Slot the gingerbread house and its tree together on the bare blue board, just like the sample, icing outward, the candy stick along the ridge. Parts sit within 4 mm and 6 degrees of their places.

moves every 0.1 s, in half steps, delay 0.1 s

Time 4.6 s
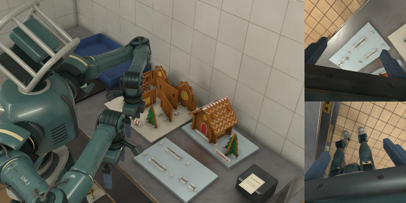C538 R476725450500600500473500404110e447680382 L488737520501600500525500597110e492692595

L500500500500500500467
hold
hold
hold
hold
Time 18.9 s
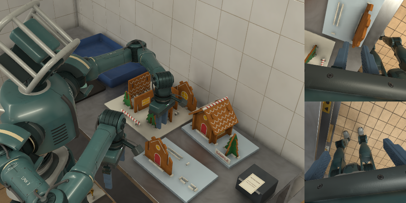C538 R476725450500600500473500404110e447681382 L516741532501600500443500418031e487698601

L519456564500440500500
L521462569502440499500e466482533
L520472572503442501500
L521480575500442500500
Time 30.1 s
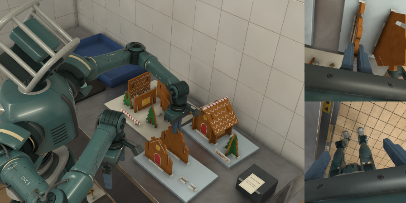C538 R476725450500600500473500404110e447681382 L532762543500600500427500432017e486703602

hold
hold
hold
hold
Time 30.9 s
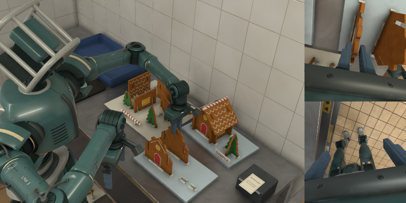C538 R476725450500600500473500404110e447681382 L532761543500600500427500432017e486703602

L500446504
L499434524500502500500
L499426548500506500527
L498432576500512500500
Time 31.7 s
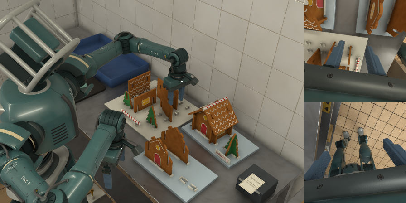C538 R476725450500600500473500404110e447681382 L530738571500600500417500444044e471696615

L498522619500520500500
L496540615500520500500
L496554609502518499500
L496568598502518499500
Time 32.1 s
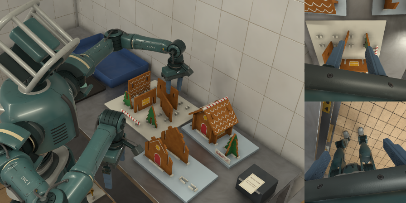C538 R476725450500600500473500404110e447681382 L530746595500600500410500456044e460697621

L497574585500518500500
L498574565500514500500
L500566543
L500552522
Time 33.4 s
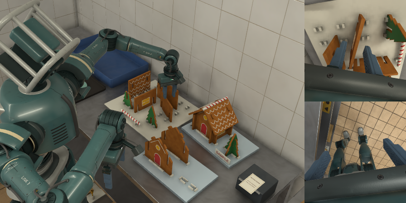C538 R476725450500600500473500404110e447681382 L526768613500600500406500465031e454698624

L495540504
L498538501
L498534501
L500526500
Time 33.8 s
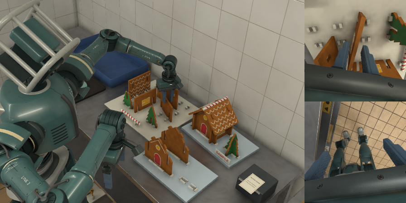C538 R476725450500600500473500404110e447681382 L525777613500600501406500465026e455699624

L500516500
L500506500499500498500
L500500500
L500498500500500500482
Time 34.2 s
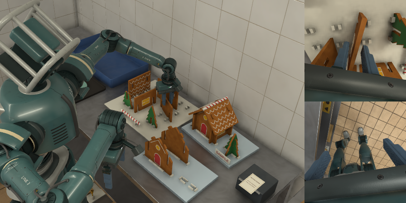C538 R476725450500600500473500404110e447681382 L525779613501600501406501465026e455699623

hold
hold
hold
hold
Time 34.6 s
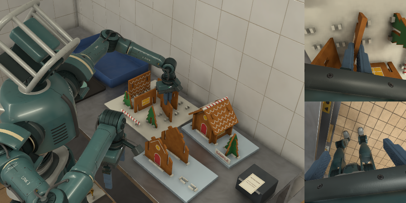C538 R476725450500600500473500404110e447681382 L525779613500600501406501465008e455699623

hold
L500490500
L500476500
L500462500
L499452498500498500500
L500434494500486500500
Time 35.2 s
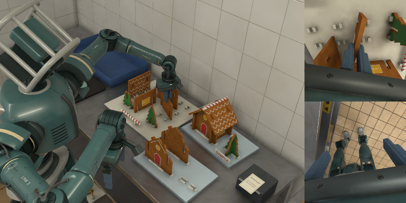C538 R476725450500600500473500404110e447681382 L525773613500600501406501465008e453698624

L499418486500470500500
L495410472500454500500
L493412462501444502500
L492418452501440502500
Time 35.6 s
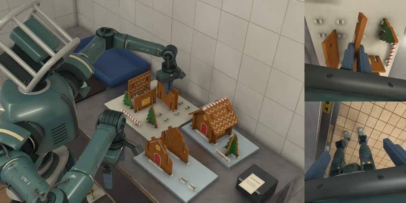C538 R476725450500600500473500404110e447681382 L525756609501600501418501443008e451697625

L493424445500438500500
L490430437500438500500
L488434432498438501500
L487442423498438501500
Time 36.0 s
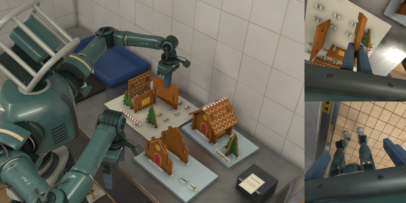C538 R476725450500600500473500404110e447681382 L523740597500600501451501413008e454696624

L487452419501438502500
L484462412501438502500
L486470409500438500500
Re500500500 L485482407498438501500e543494479
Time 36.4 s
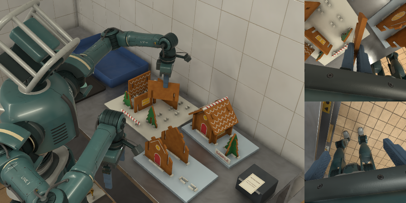C538 R476725450500600500473500404110e447681382 L520730579500600501494501400008e463697620

L485494407498438501500
L483512408500436500500
L484528412500438500500
L487542423498442501500
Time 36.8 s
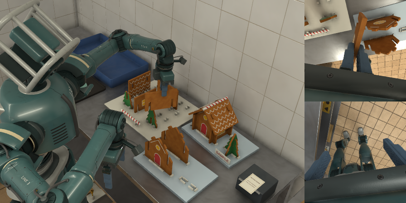C538 R476725450500600500473500404110e447681382 L517730562500600500533500406008e470696616

L490552437498448501500
L491556456500462500500
L495552472500476500500
L497542486
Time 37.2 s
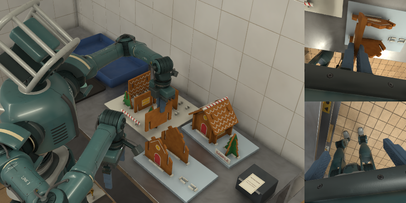C538 R476725450500600500473500404110e447681382 L515740548500600500564500423008e477699611

L499530496
L500516500
hold
hold
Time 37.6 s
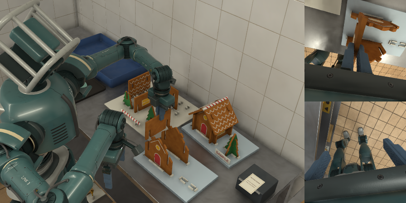C538 R476725450500600500473500404110e447681382 L514747546500600500568500427008e477701611

hold
L500504500500498500500
L501512502
L501516502500498500500
L501518502
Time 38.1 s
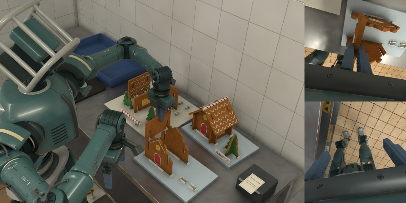C538 R476725450500600500473500404110e447681382 L514748546500600500568500427008e477701611

L500522500
L500528500
L499534498
L498538501
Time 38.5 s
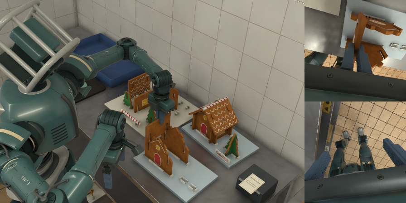C538 R476725450500600500473500404110e447681382 L515753546500600500569500427008e477703611

L500532500
L500526500
L499514498
hold
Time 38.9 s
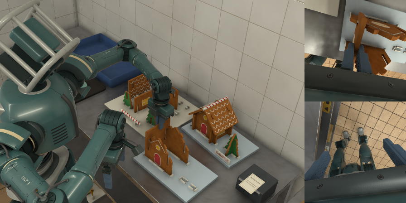C538 R476725450500600500473500404110e447681382 L515760546500600500569500427008e476704611

hold
hold
L501500502
L501502502
L500506500
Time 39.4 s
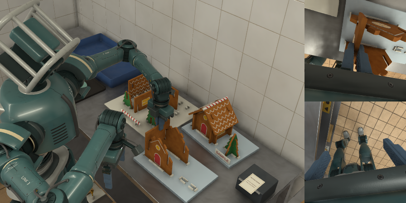C538 R476725450500600500473500404110e447681382 L514761547500600500569500427008e476705611

L500510500
L500512500
L500510500
L500510500
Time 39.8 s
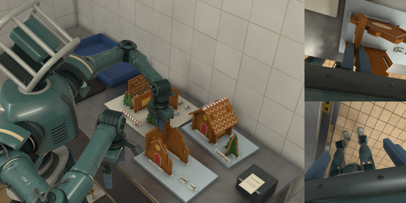C538 R476725450500600500473500404110e447681382 L515763547500600500569500427008e476705611

L500512500
L500512500
L500512500
L500510500
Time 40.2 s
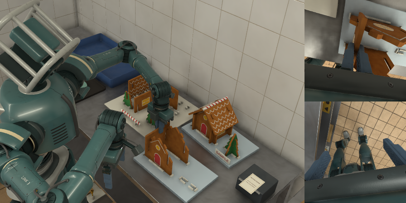C538 R476725450500600500473500404110e447681382 L515765547500600500569500427008e476706611

L500510500
L500510500
L500512500
L500512500
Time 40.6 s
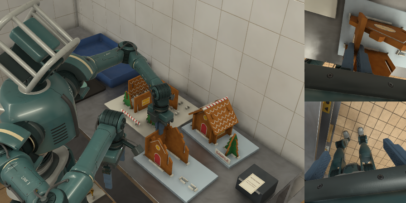C538 R476725450500600500473500404110e447681382 L515768547500600500569500427008e476707611

L500512500
L500510500
L500510500
L499510498e502498499
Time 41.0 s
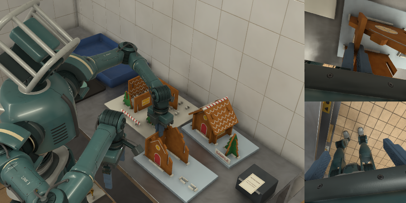C538 R476725450500600500473500404110e447681382 L515770547500600500569500427008e476707611

L499512498e502498499
L500510500e502496499
L498512501e500502500
L500510500
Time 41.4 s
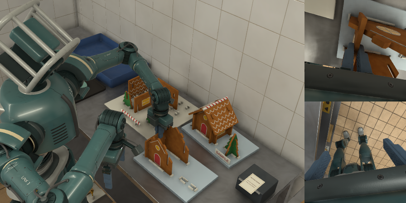C538 R476725450500600500473500404110e447681382 L514773547500600500569500427008e477707610

L500512500
L500510500
L500510500
L500508500
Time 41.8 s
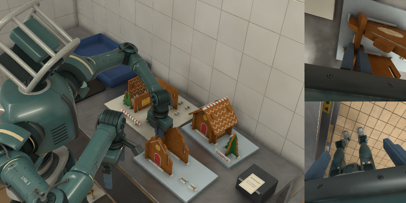C538 R476725450500600500473500404110e447681382 L515776547500600500569500427008e477708610

L500506500
L500504500
L500504500
L500504500
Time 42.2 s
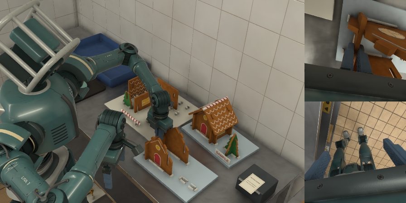C538 R476725450500600500473500404110e447681382 L515777547500600500569500427008e477709610

hold
hold
L500500500500500500509
hold
hold
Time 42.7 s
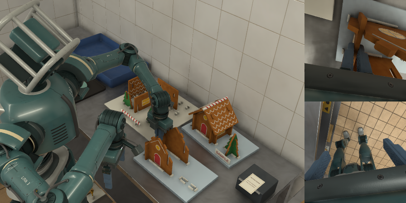C538 R476725450500600500473500404110e447681382 L515777547500600500569500427012e477709610

hold
hold
hold
hold
hold
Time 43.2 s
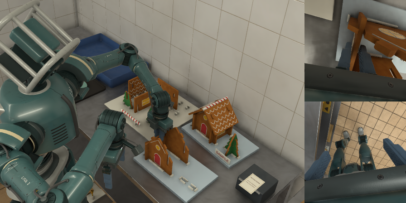C538 R476725450500600500473500404110e447681382 L515777547500600500569500427017e477709610

L500486500
L500470500
L499456503
L498448507
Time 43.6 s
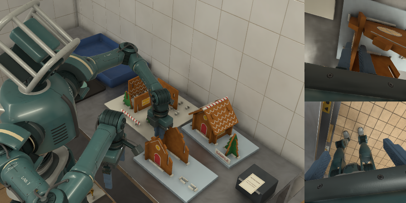C538 R476725450500600500473500404110e447681382 L514771547500600500569500427017e476707611

L494436524
L490426545500500500527
L487420570500502500500
L484420590
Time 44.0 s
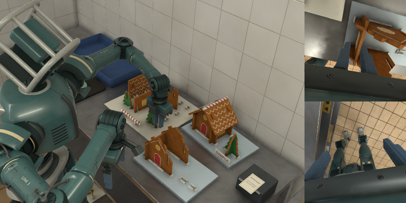C538 R476725450500600500473500404110e447681382 L513759553500600500569500427026e472703614

L482434606500502500500
L482454617500502500500
L483472625501504502500
L483482627
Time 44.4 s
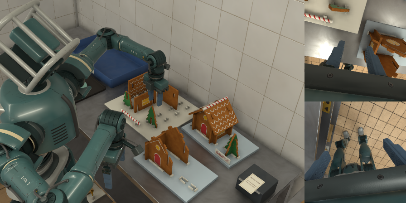C538 R476725450500600500473500404110e447681382 L509746577501600500567499426044e454697624

L482492630
L483498631502502499500e421488512
L483512627e436496506
L485528624500504500500e449496503
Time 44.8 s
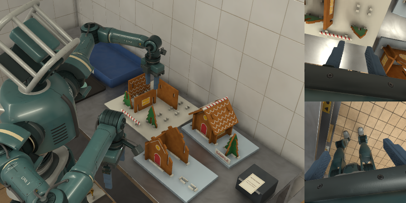C538 R476725450500600500473500404110e447681382 L505745607500600500566500425044e432693628

L485550615e466492501
L487566602e478496500
L489572582502502499500
L493568559
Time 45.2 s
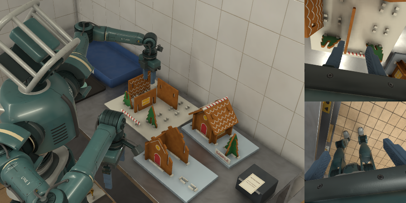C538 R476725450500600500473500404110e447681382 L502756628499600499565500424044e428692628

L496554534
L499538513
L499520503
hold
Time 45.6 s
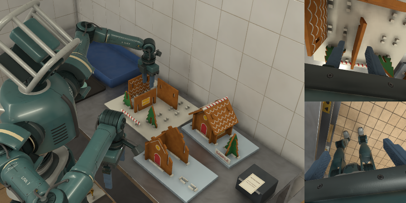C538 R476725450500600500473500404110e447681382 L501766634500600500564500423044e428692628

L502500499
hold
L501500497500500500482
L498508490
L495516481
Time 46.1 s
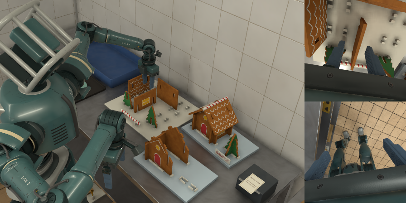C538 R476725450500600500473500404110e447681382 L501766634500600500564500423039e429692628

L493526477
L495534481502500499500
L499538487
L500536496
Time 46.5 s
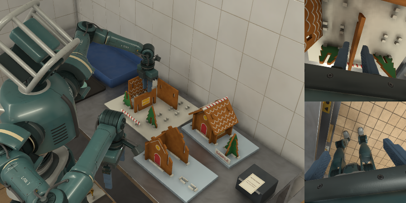C538 R476725450500600500473500404110e447681382 L500772630500600501564500423026e429692628

L500530500
L498524501
L500514500
L500506500
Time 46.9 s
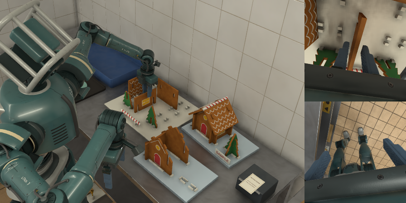C538 R476725450500600500473500404110e447681382 L500778629500600501564501423026e431692628

hold
L500500500500500500482
hold
hold
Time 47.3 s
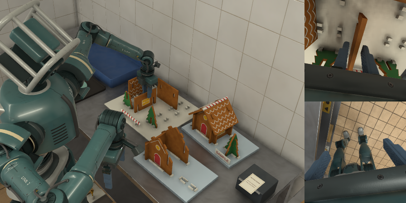C538 R476725450500600500473500404110e447681382 L500779629500600501564501423025e432692628

hold
hold
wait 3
L500490500
L500478500
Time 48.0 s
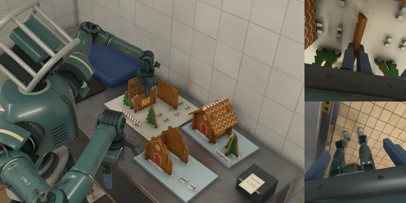C538 R476725450500600500473500404110e447681382 L500779629500600501564501423008e432693628

L500466500e481502501
L501454497
L505438490
L509422475
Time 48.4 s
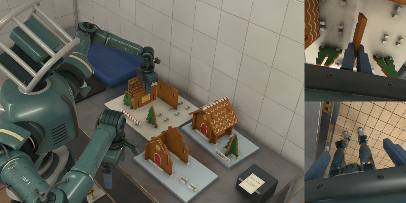C538 R476725450500600500473500404110e447681382 L500772629500600501564500423008e429693628

L520414451
L528414429
L531422410
L534434401498498501500
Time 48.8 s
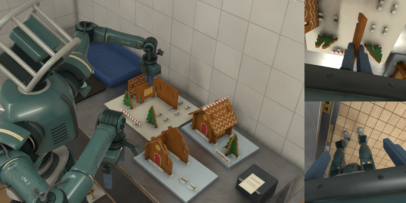C538 R476725450500600500473500404110e447681382 L504755620501600501564500423008e429692628

L536444395
L535452394500498500500
L536458389500498500500
L537462387
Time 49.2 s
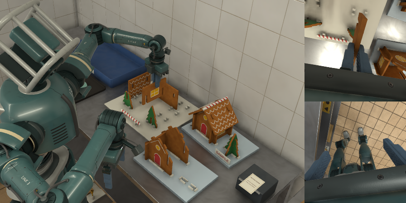C538 R476725450500600500473500404110e447681382 L511742598501600501565500424008e442694627

L539466386498498501500
Re501500502 L539468386e602508458
L539472386500498500500
L541472385500498500500
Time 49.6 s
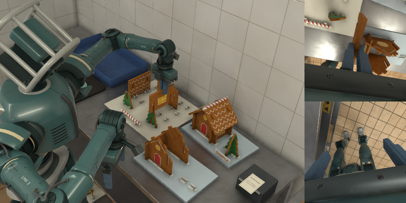C538 R476725450500600500473500404110e447681382 L520734571500600500566500425008e468697617

L540480383
L541488385
L538502384500498500500
L533518388
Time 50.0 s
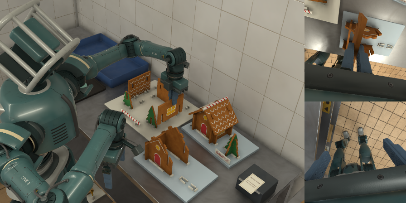C538 R476725450500600500473500404110e447681382 L528730549500600500567500426008e484697605

L526538404e549510433
L520556425497498499500e532512451
L511558457
L505552481
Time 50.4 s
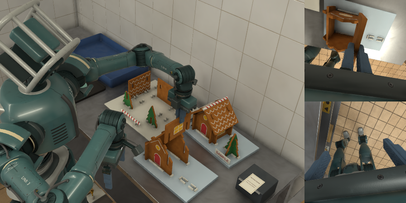C538 R476725450500600500473500404110e447681382 L534737528500600500568500427008e495699590

L500540494
L499530498
L501514502
L501504502
